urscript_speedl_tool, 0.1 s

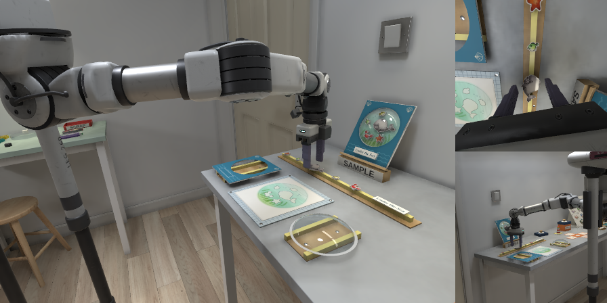R 236 317 738, 1 100 0, 78 -1 63, 55. Base. Camera 357, -3 34 94, 100 8 0

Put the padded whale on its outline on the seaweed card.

speedl(in_tool([0.001, 0.001, 0.034, 0.00, 0.00, 0.00]), a=5)
rq_move(128)
set_base([0.000, 0.000, 0.00])
